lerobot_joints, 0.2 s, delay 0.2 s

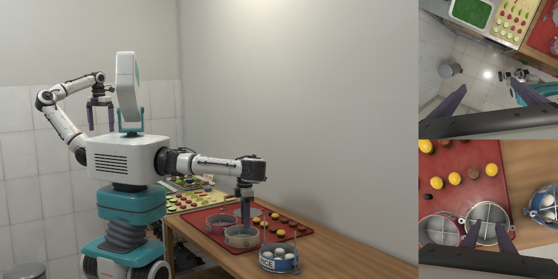R joints 76 93 -88 127 -96 81 87, 305 -401 907, -1 0 -100, -79 -61 0, 42. L joints 13 138 11 96 142 -105 12, 299 395 1285, 0 0 -100, 0 -100 0, 128. Torso joints 393. Base. Camera -1226 -1109 1568, 86 49 -17, 49 -87 -3
{"right_j1.pos": 76.4, "right_j2.pos": 93.4, "right_j3.pos": -88.0, "right_j4.pos": 127.0, "right_j5.pos": -95.9, "right_j6.pos": 80.6, "right_j7.pos": 86.7, "right_grip.pos": 32, "left_j1.pos": 12.9, "left_j2.pos": 138.4, "left_j3.pos": 10.6, "left_j4.pos": 95.9, "left_j5.pos": 142.0, "left_j6.pos": -105.1, "left_j7.pos": 12.3, "left_grip.pos": 100, "t1.pos": 393.0, "forward.pos": 0.0, "left.pos": 0.0, "turn_left.pos": 0.0}

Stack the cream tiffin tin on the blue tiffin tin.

{"right_j1.pos": 72.5, "right_j2.pos": 91.5, "right_j3.pos": -90.8, "right_j4.pos": 124.9, "right_j5.pos": -99.9, "right_j6.pos": 75.1, "right_j7.pos": 87.3, "right_grip.pos": 15, "left_j1.pos": 12.9, "left_j2.pos": 138.4, "left_j3.pos": 10.6, "left_j4.pos": 95.9, "left_j5.pos": 142.0, "left_j6.pos": -105.1, "left_j7.pos": 12.3, "left_grip.pos": 100, "t1.pos": 393.0, "forward.pos": 0.0, "left.pos": 0.0, "turn_left.pos": 0.0}
